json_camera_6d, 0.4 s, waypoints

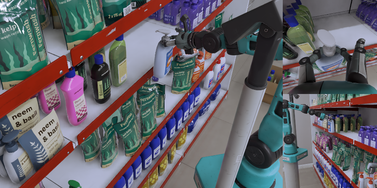R 99 -211 1181, -67 -13 73, 70 -44 56, 24, tips 0 -21 121, 19 70 120, 0 17 122, -19 68 121. Camera 1188, 0 -77 -64
{"arm": {"position": [0.099, -0.211, 1.181], "rotation": [-0.248, -0.887, -0.390, 0.701, -0.442, 0.560], "gripper": 0.024, "thumb": [0.000, -0.021, 0.121], "index": [0.019, 0.070, 0.120], "middle": [0.000, 0.017, 0.122], "ring": [-0.019, 0.068, 0.121]}}

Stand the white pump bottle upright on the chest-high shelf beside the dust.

{"arm": {"position": [0.093, -0.281, 1.248], "rotation": [-0.119, -0.888, -0.444, 0.754, -0.372, 0.541], "gripper": 0.009, "thumb": [0.000, 0.006, 0.108], "index": [0.019, 0.074, 0.117], "middle": [0.000, -0.022, 0.097], "ring": [-0.019, 0.067, 0.121]}}
